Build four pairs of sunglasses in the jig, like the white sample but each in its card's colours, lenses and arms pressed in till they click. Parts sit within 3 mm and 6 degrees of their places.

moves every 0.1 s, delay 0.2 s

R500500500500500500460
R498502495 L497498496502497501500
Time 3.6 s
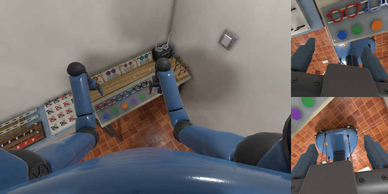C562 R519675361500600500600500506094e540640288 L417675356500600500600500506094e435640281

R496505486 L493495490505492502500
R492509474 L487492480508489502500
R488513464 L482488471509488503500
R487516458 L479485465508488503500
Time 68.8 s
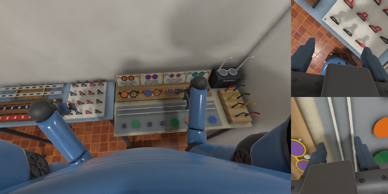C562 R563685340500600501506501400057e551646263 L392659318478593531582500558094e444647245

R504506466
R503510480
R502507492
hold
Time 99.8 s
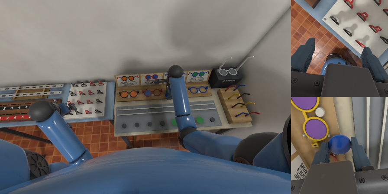C562 R533685360500600499506499400045e546642282 L392659318478593531582500558094e445647245

R472503516
R483505509
R493504504
R498501501
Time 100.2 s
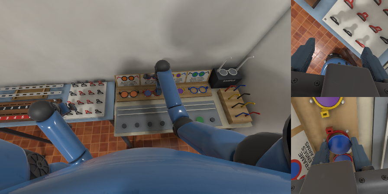C562 R519686368500600499506499400045e540638292 L392659318478593531582500558094e445647245

hold
hold
R500507500
R500513500
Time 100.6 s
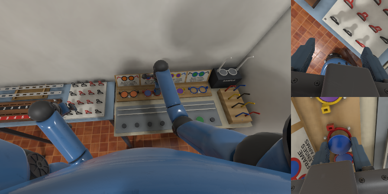C562 R518687369500600500506500400045e539637293 L392659318478593531582500558094e444647245

R500512500
R500508500
R501506499
R501503499500500500510
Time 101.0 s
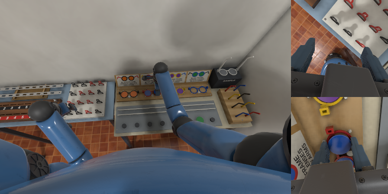C562 R518691369500600500506500400045e539637293 L392659318478593531582500558094e445647245

R500501500500500500505
hold
hold
hold
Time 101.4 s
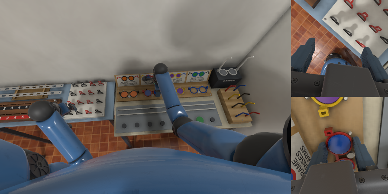C562 R518692369500600500506500400055e539638292 L392659318478593531582500558094e445647245

hold
hold
R500497500
R500495500500500500460
R500496500500500500460
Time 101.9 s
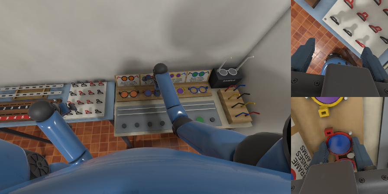C562 R518692369500600500506500400050e539638292 L392659318478593531582500558094e445647245

R500499499500500500472
hold
hold
hold
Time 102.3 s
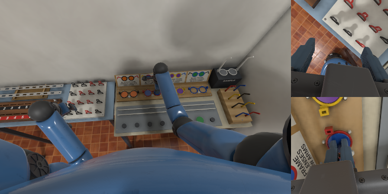C562 R518691369500600500506500400009e539638292 L392659318478593531582500558094e445647245

hold
R501503500
R501507500
R500509499
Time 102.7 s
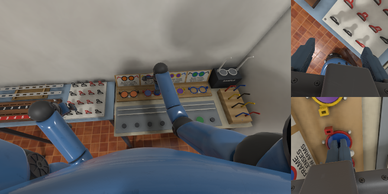C562 R518691369500600500506500400005e539638292 L392659318478593531582500558094e445647245

R500511499
R500515499
R500518498
hold
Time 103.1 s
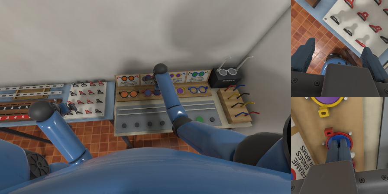C561 R518693370500600501506501400005e539638294 L392659319478592531582500558094e445647246

hold
R500505498
R501494497499500500540
R503483494499500500540
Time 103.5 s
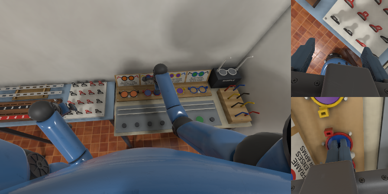C561 R518693370500600501506501400005e539638294 L392659319478592531582500558094e445647246

R506477487500500500540
R512484474500500500540
R517493464500500500540
R521498458500500500538
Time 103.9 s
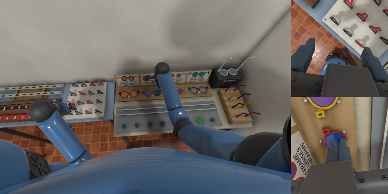C562 R520686364500600500506500400012e540639289 L392659318478593531582500558094e445647244

R523500456
R522501456
R522501455
R522500454
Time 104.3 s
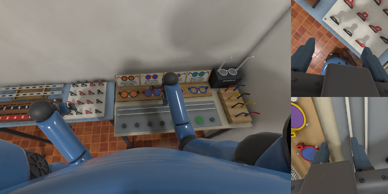C562 R530685344500600500506500400054e547646268 L392659318478593531582500558094e444647245

R522500455
R521501458
R519502462
R513506474
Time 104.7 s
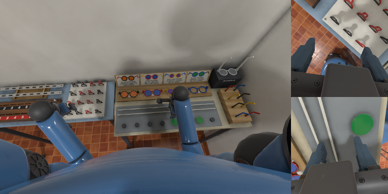C562 R539685326500600500506500400057e550647252 L392659318478593531582500558094e445647245

R507509485
R503506494
hold
hold
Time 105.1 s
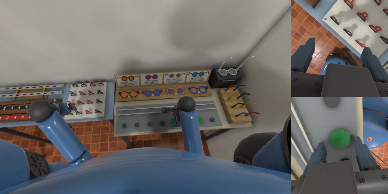C562 R544688316500600500506500400057e552646238 L392659318478593531582500558094e445647245

R500507500
R500514500
R500513500
R500507500
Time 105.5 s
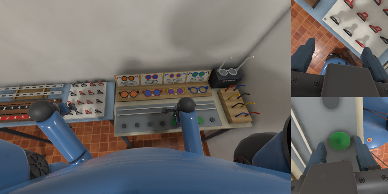C562 R544690316500600500506500400057e552646238 L392659318478593531582500558094e445647245

R500503499
hold
hold
R500500500500500500484
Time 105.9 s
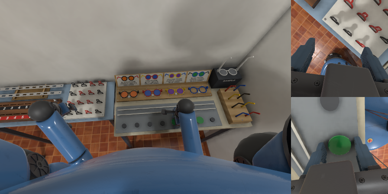C562 R544693316500600500506500400057e552645237 L392659318478593531582500558094e445647245

hold
hold
hold
hold
hold
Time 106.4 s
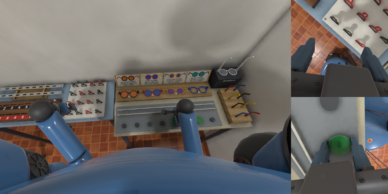C562 R544693316500600500506500400045e552645237 L392659318478593531582500558094e445647245

R500497501500500500495
R501488502
R503479504
R509481513
R516487524
R523494534
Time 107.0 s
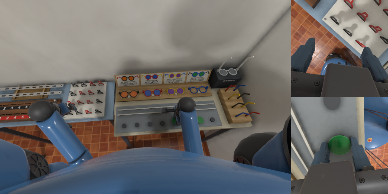C562 R545687318500600500506500400045e551646241 L392659318478593531582500558094e445647245

R527498541
R529500544
R530500545
R530500545
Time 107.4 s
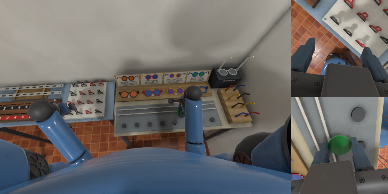C562 R554685331500600499506500400045e550647254 L392659318478593531582500558094e445647245

R530499544
R529499544
R529500544
R528500542
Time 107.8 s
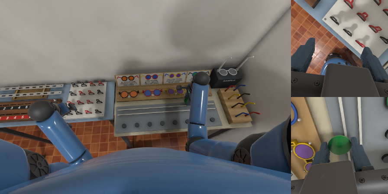C562 R567685350500600499506499400045e554645274 L392659318478593531582500558094e445647245

R526500539
R519503529
R512505517
R505504508
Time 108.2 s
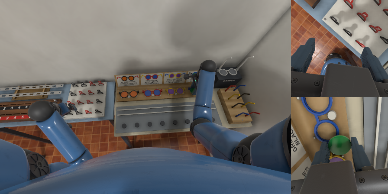C562 R581685370500600499506499400045e561636295 L392659318478593531582500558094e445647245

hold
hold
hold
R499507499
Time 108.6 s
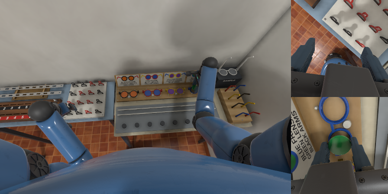C562 R583687374500600500506500400045e562635297 L392659318478593531582500558094e445647245

R499513499
R499513499
R500509500
R500505500
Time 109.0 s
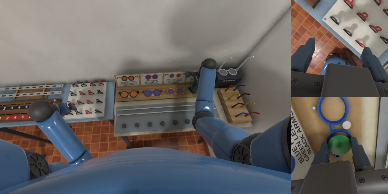C562 R583690374500600500506500400045e562635297 L392659318478593531582500558094e445647245

R500502500500500500510
R500501499500500500505
R500500500
hold
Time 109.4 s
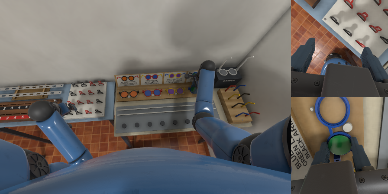C562 R583692374500600500506500400045e562635297 L392659318478593531582500558094e445647245

hold
hold
hold
R500498499
R500495499500500500460
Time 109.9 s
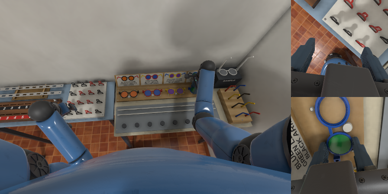C562 R583692374500600500506500400050e562635297 L392659318478593531582500558094e445647245

R500496499500500500460
R500498500500500500472
hold
hold
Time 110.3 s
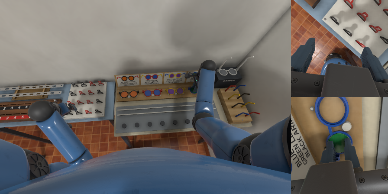C562 R583691373500600500506500400014e562636296 L392659318478593531582500558094e445647245

hold
R500501500
R500504500
R500507499
R500509499
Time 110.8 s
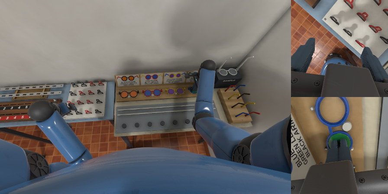C562 R583691373500600500506500400005e562635296 L392659318478593531582500558094e445647245

R500513499
R500517498
R501519498
R501520498
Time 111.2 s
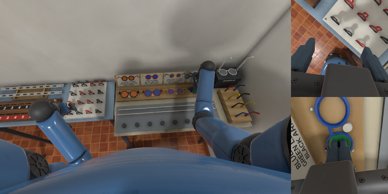C561 R583693374500600501506501400005e562635298 L392659318478593531582500558094e445647246

hold
hold
R501506498
R501493496499500500540
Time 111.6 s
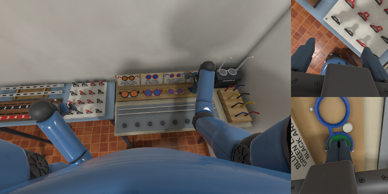C561 R584693375500600501506501400005e563635298 L392659319478593531582500558094e446647246

R500482490499500500540
R500476482500500500540
R499483466500500500540
R499493453500500500536
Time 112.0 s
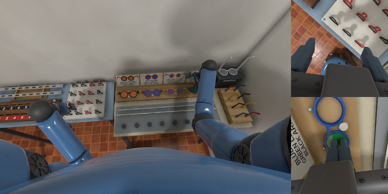C562 R583688370500600500506500400014e561636293 L392659318478593531582500558094e444647244

R500500447
R501502446
R501501445
R500500444
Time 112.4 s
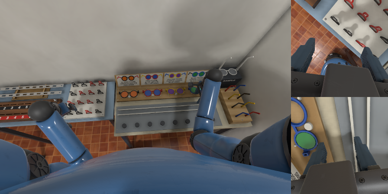C562 R583685348500600501506501400057e557644274 L392659318478593531582500558094e445647245

R500500446
R500502451
R500506465
R500509480
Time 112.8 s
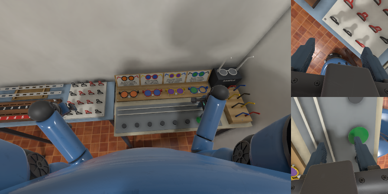C562 R583685327500600501506501400057e552647258 L392659318478593531582500558094e445647245

R500507491
R500503498
hold
hold
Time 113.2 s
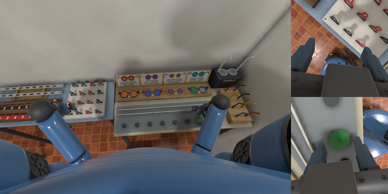C562 R582688319500600500506500400057e548647249 L392659318478593531582500558094e444647245

R500507499
R500513499
R500512500
R500507501
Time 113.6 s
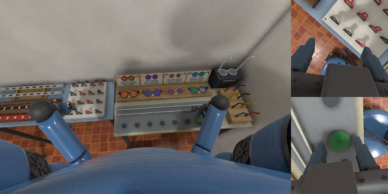C562 R582691319500600500506500400057e548647248 L392659318478593531582500558094e445647245

R500503500
hold
hold
R500500500500500500484
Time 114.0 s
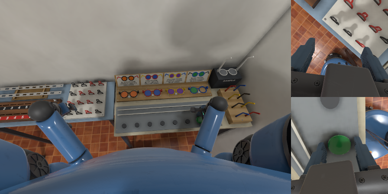C562 R582693319500600500506500400057e547647248 L392659318478593531582500558094e445647245

hold
hold
hold
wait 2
R500498500
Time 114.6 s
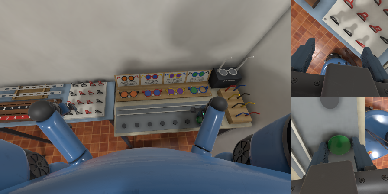C562 R582693319500600500506500400045e547647248 L392659318478593531582500558094e445647245

R500488502500500500496
R501479505
R505481515
R508487527
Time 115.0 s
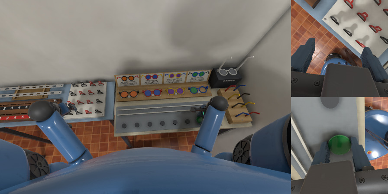C562 R582691319500600500506500400044e548647249 L392659318478593531582500558094e445647245

R511494540
R514499548
R515500551
R515499551
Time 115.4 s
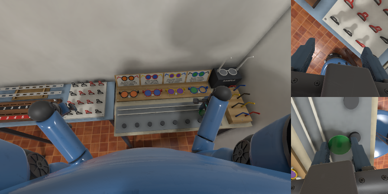C562 R586685330500600500506500400044e553647261 L392659318478593531582500558094e445647245

R515499551
R514499551
R514499549
R513500544
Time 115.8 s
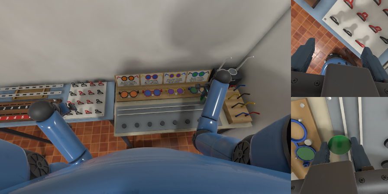C562 R593685353500600499506499400044e562642281 L392659318478593531582500558094e445647245

R510503533
R506506521
R502504509
R500501502
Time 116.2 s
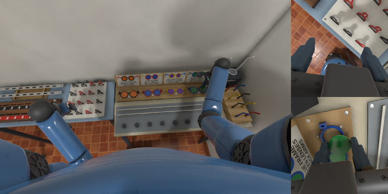C562 R598686373500600499506499400044e569632300 L392659318478593531582500558094e444647244

hold
hold
R500507500
R500514500
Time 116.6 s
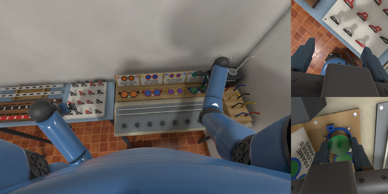C562 R599686374500600500506500400044e569632300 L392659318478593531582500558094e445647245

R500513500
R500508500
R500505500
R500503500500500500510
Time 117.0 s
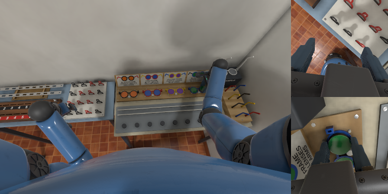C562 R599691374500600500506500400044e569632300 L392659318478593531582500558094e445647245

R500501500500500500505
hold
hold
hold
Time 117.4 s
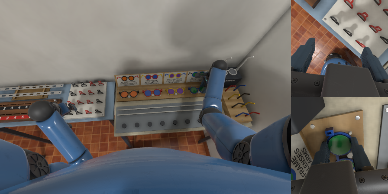C562 R599692375500600500506500400044e569632300 L392659318478593531582500558094e445647245

hold
R500500499
R500497499
R501495499
hold
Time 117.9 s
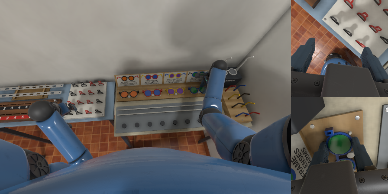C562 R599692374500600500506500400049e569632300 L392659318478593531582500558094e445647245

hold
R499499500500500500460
R499499500500500500460
R500500500500500500460
hold
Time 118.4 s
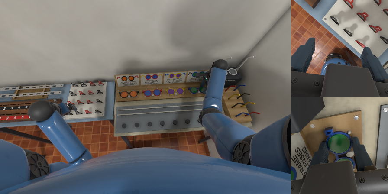C562 R599691374500600500506500400049e569632300 L392659318478593531582500558094e445647245

hold
R500499500500500500471
hold
hold
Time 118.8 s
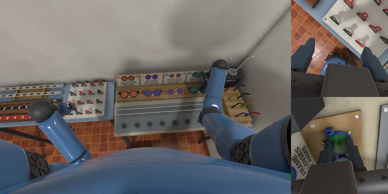C562 R599691374500600500506500400022e569632300 L392659318478593531582500558094e445647245

R500500500
R500504500
R500508500
R500510499
